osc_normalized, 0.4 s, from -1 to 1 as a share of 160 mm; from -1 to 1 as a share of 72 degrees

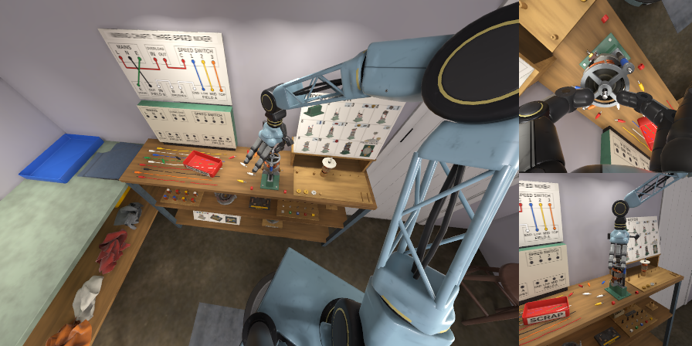R 507 479 199, -1 -1 -100, -94 35 1, 30, tips 0 -28 158, 30 123 158, 0 26 160, -30 125 157. Camera 15 242 806, 50 31 -81, 53 -85 0

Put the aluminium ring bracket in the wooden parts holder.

[-0.002, 0.001, -0.088, 0.000, 0.000, 0.000, 0.60, 0.000, 0.000, 0.000, 0.000, 0.000, 0.000, 0.000, 0.000, 0.000, 0.000, 0.000, 0.000]
